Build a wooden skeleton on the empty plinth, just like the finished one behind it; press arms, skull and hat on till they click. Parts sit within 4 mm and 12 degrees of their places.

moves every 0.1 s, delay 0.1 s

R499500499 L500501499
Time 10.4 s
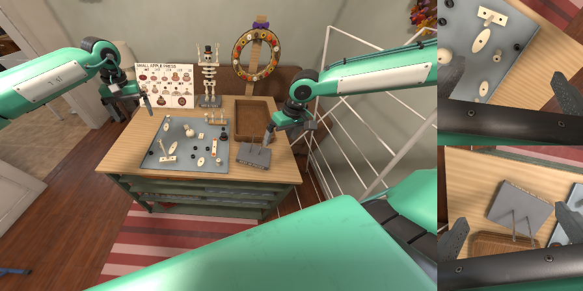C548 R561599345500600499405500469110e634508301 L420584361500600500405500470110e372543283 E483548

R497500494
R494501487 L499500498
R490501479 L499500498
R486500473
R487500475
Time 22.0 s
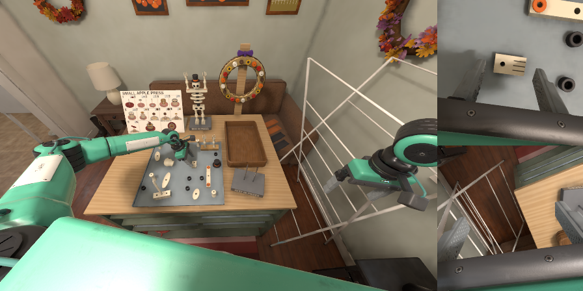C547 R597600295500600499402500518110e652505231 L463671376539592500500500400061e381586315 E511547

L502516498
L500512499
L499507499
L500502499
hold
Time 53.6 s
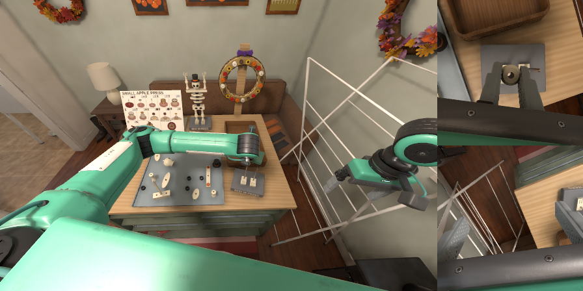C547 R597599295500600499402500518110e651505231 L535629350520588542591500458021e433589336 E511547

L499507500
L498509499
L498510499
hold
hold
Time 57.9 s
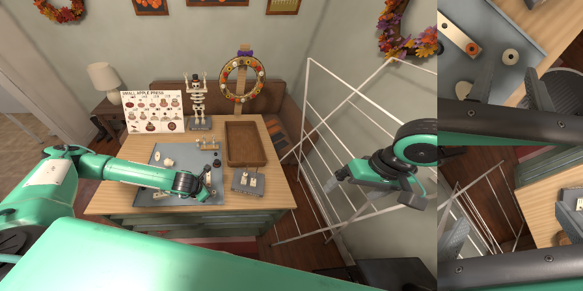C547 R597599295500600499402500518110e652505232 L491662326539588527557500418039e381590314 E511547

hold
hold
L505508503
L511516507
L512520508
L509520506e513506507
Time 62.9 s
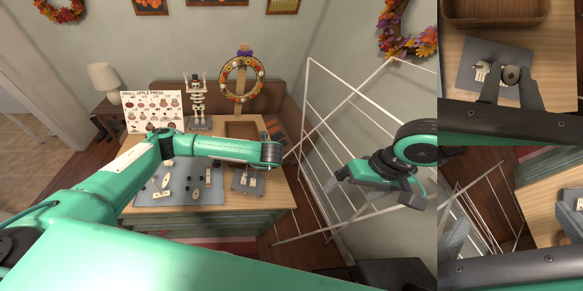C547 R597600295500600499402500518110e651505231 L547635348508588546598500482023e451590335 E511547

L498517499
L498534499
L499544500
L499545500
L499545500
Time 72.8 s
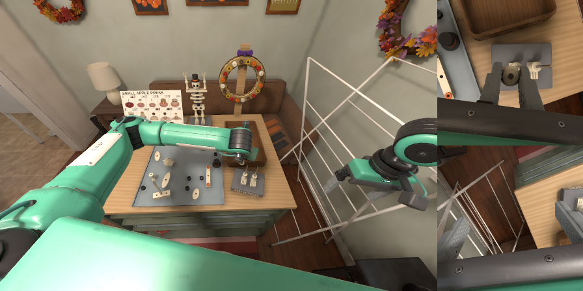C547 R597599295500600499402500518110e651505231 L528624350520588543591500458021e427580338 E511547

hold
hold
hold
L499500499
hold
hold
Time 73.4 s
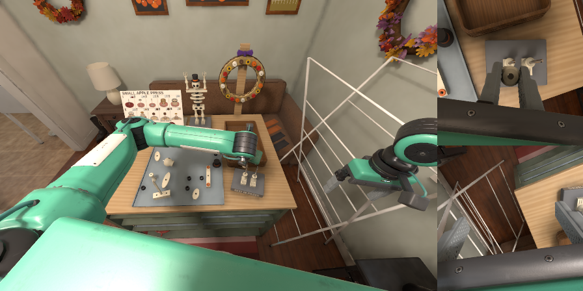C547 R597599295500600499402500518110e651505231 L531625346520588543591500458021e430581338 E511547

L498500499
hold
hold
hold
L506502506
L512503511
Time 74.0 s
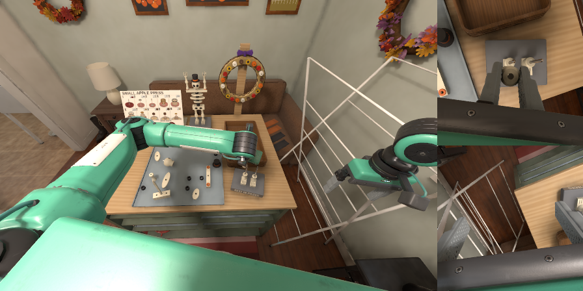C547 R597599295500600499402500518110e651505231 L532625347520588543591500458021e430581338 E511547

L510504509
L505505504
L501506501
L499507499
L498509499
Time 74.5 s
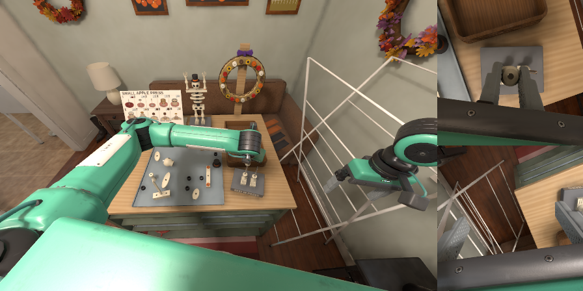C547 R597599295500600499402500518110e651505231 L536627350520588542591500458021e434582338 E511547

L498510499
L499507499
hold
hold
hold
L498516499
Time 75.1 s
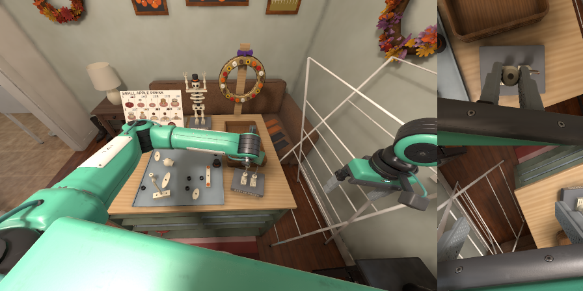C547 R597599295500600499402500518110e651505231 L536630350520588543591500458021e433584338 E511547

L498532500
L499539500e500514495
L499536500
L499525499
L498513498
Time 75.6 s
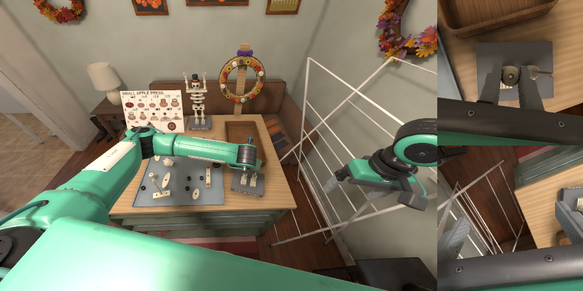C547 R597599295500600499402500518110e651505231 L536643350520588542591500458021e434590336 E511547

L499504499
hold
hold
hold
L498503500500500501510
hold
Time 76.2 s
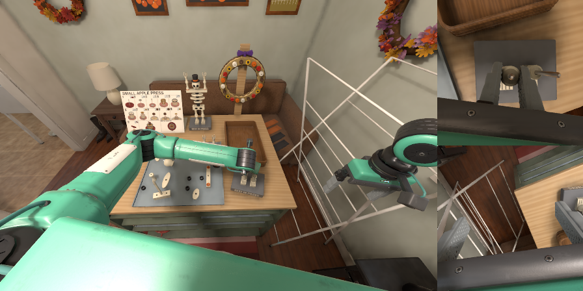C547 R597600295500600499402500518110e651505232 L536648350520588543591500458021e433592335 E511547

hold
hold
hold
hold
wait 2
L497490494
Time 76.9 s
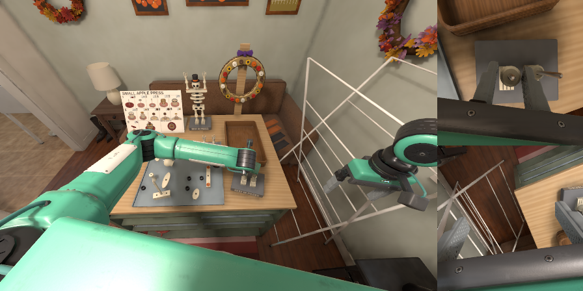C547 R597599295500600499402500518110e651505231 L535648350519588542591500458031e434592335 E511547

L493478488
L487471485
L480471485
L467481489
L455493495e456489496
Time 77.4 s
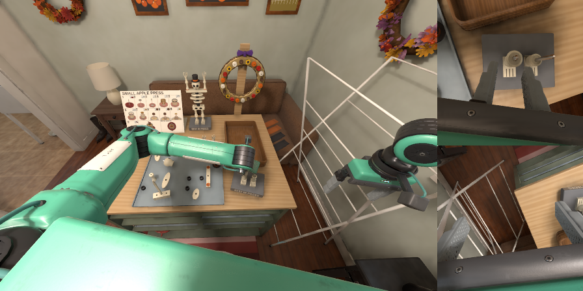C547 R597600295500600499402500518110e651505231 L530637345520588543591500458031e429588336 E511547

L448503499e449491491
L447507501e447492487
L448509501
L449509501
L449509502
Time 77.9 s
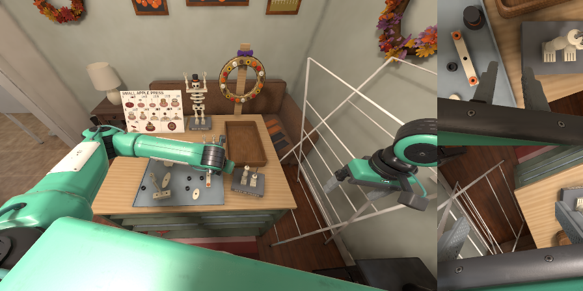C547 R597599295500600499402500518110e652505231 L504637343520588543591500458031e403584329 E511547

L448509502e448488473
L448509502e450484471
L448508502500500500508
L448509501
L449509501
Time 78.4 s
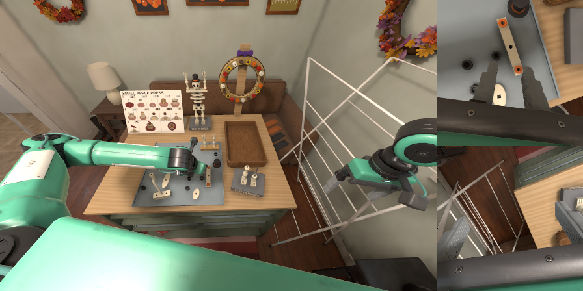C547 R597599295500600499402500518110e652505231 L477641344520588543591500457037e376579313 E511547

L449509501
L448508502
L448509501e469478460
L448509501e474478461
L449508502e478480462
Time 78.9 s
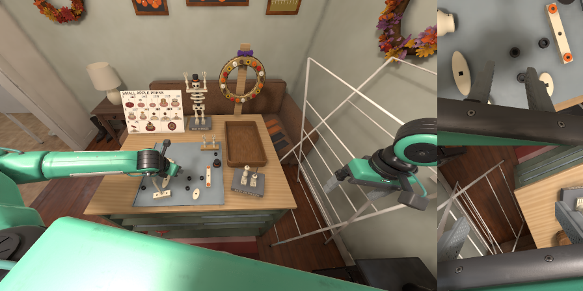C547 R597599295500600499402500518110e652505232 L449645345520588543590501457039e356570291 E511547

L448509501
L449510501
L450512501
L453514501
L459516501
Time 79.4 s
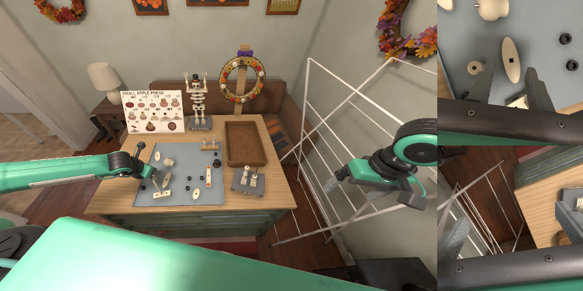C547 R597599295500600499402500518110e652505232 L421650346520588543590501457039e347561272 E511547

L472517501500500500500
L484516499
L493510499
L498504499500500500500
L501501499
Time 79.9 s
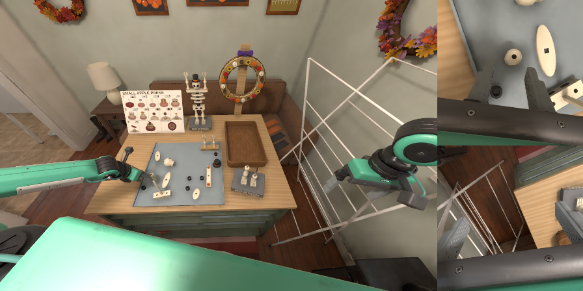C547 R597599295500600499402500518110e652505232 L408658346520588543590500457039e345559267 E511547

hold
hold
hold
L502501499
hold
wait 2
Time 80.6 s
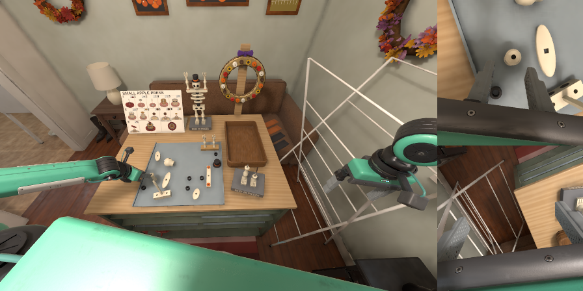C547 R597599295500600499402500518110e652505232 L408658346520588542590500457039e345559267 E511547

L505508505
L509516511
L509520512
L507520509
L504517505
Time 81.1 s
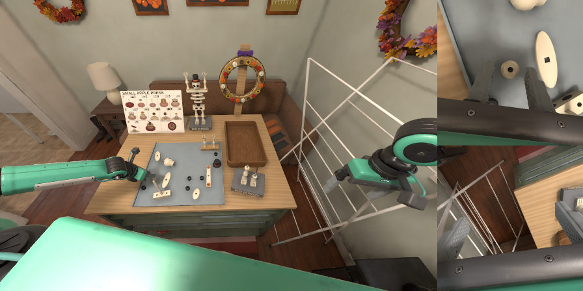C547 R597599295500600499402500518110e652505232 L411663350520588542590500457039e347563273 E511547

L502514501
L501508499
hold
hold
L500500499500500500472
hold
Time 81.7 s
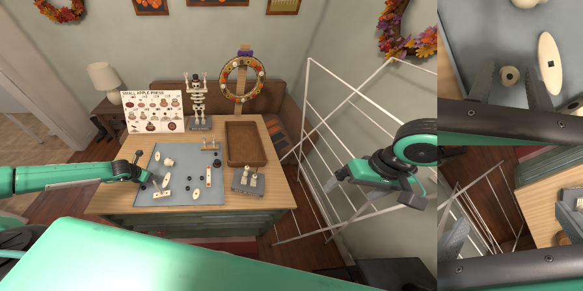C547 R597599295500600499402500518110e652505232 L412669352520588542590500457039e349567277 E511547

L500501499
hold
hold
hold
L500498499
L500488499
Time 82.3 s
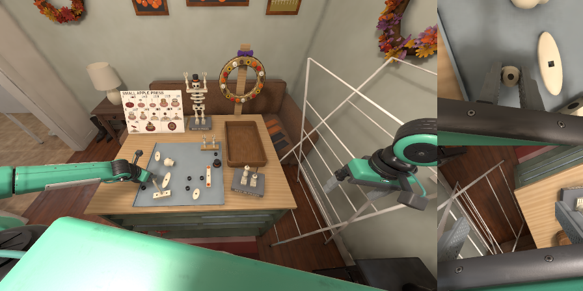C547 R597599295500600499402500518110e652505232 L412669352520588542590500457022e349567277 E511547

L500475499
L501463499
L504455499
L517457498
L532465497
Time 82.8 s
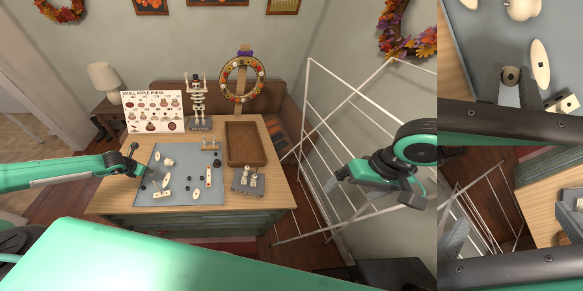C547 R597599295500600499402500518110e652505232 L412654352520588543590500457022e346561271 E511547

L543476497
L548483496e509505527
L551488496
L552490495
L552493494
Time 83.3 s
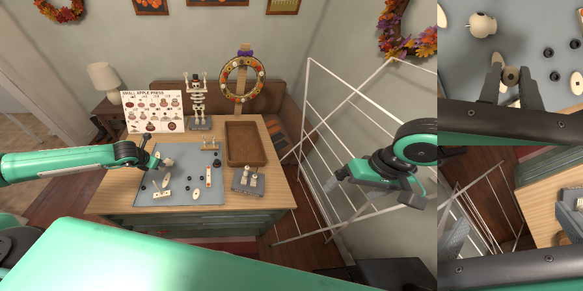C547 R597599295500600499402500518110e652505232 L434641351520588542590500457022e350563281 E511547

L551493495
L552493495
L551494495e532512542
L551493494e536510542
L551493495e540510541
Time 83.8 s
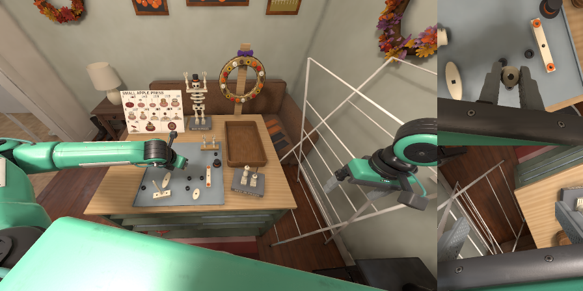C547 R597599295500600499402500518110e652505232 L462637349520588542591500457022e364572303 E511547

L552493495e544509540
L551493495
L550492495
L550493494
L551493494e553504528
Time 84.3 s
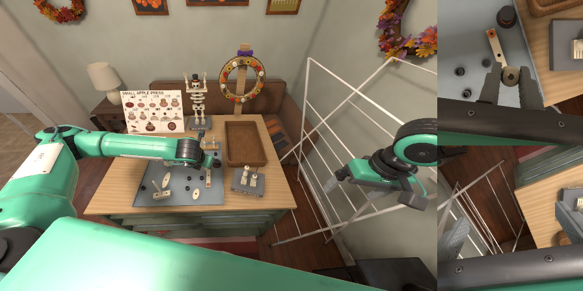C547 R597599295500600499402500518110e651505231 L487633347520588542591500458022e387578323 E511547

L550493495e553500525
L550493495e554500521
L550493494e554500517
L550492495
L549493495
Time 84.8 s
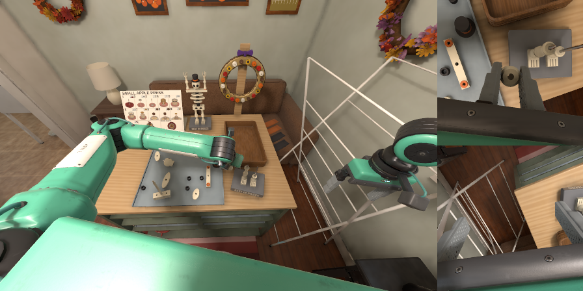C547 R597599295500600499402500518110e651505231 L518629345520589542591500458022e416580336 E511547

L548494495
L546493495
L535494496501500500500
L522496497
L510499498
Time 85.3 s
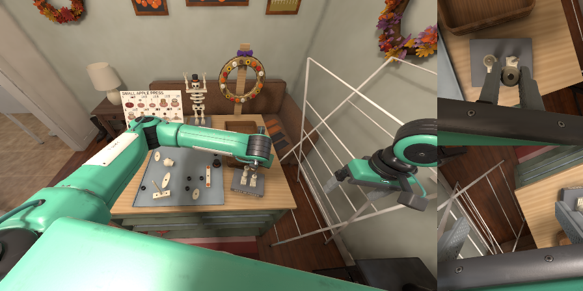C547 R597600295500600499402500518110e651505231 L542625343519589542591500458022e442580339 E511547

hold
hold
hold
hold
hold
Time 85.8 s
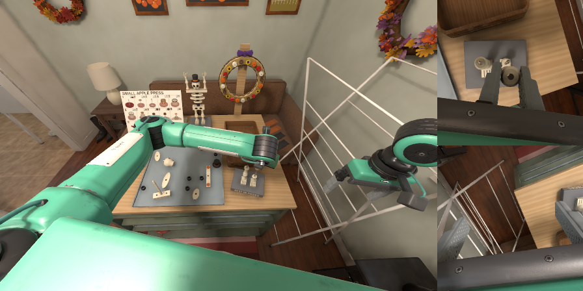C547 R597600295500600499402500518110e651505232 L545625343520588543591500458022e445580339 E511547

L498500499
L497500499
hold
hold
hold
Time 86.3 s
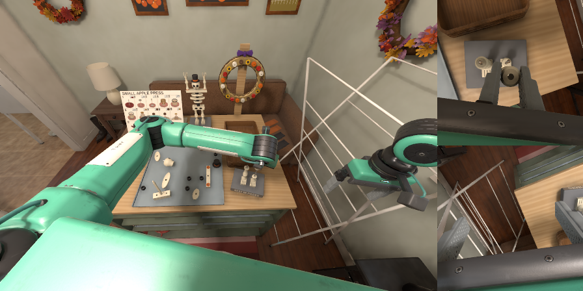C547 R597600295500600499402500518110e651505231 L545625343520588543591500458022e445580339 E511547

L503502507
L506504513
L505504511
L502505505
L499506501e500497501
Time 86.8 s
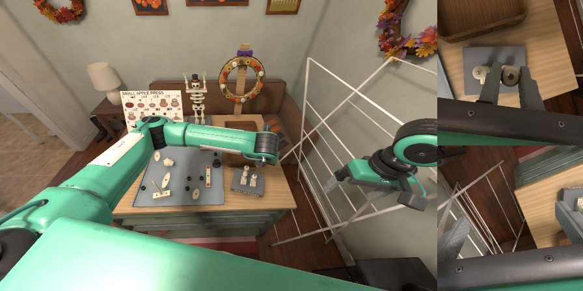C547 R597600295500600499402500518110e651505231 L547626347520588542591500458022e446581339 E511547

L498507499
L498509499
L499510500
L499507500
hold
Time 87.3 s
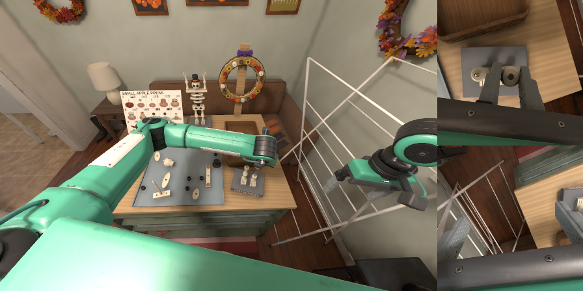C547 R597599295500600499402500518110e651505231 L547630348520588542591500458022e446582339 E511547

hold
hold
L499516499
L499532499
L499538499
L498536499
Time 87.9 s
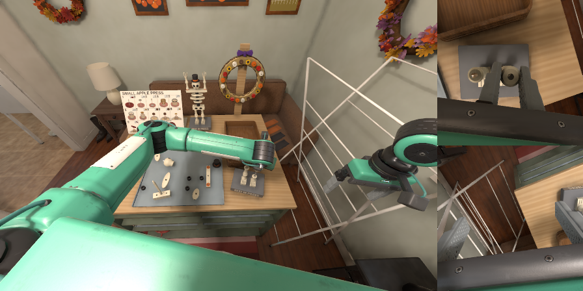C547 R597599295500600499402500518110e651505232 L547635347519588542591500458022e446585338 E511547

L498525500
L499513499
hold
hold
hold
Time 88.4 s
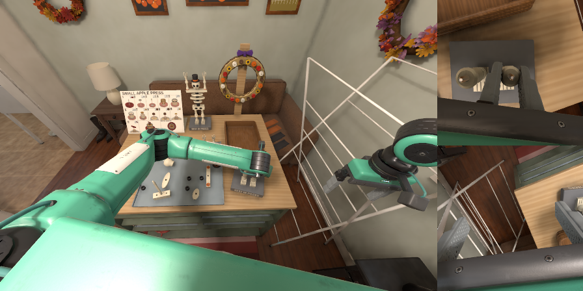C547 R597599295500600499402500518110e651505231 L547648347520588542591500458021e446591336 E511547

hold
L498500500500500500510
hold
L499501499
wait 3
L496489494
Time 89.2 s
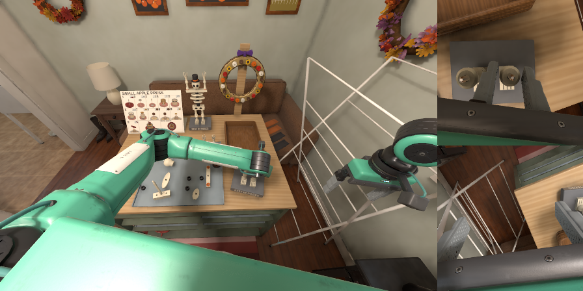C547 R597599295500600499402500518110e651505231 L547648347520588542591500458031e446591336 E511547

L493477488500501500500
L487469484500504500500
L481469484500507500500e480478508
L475477488500512500500
L471486492500516500500
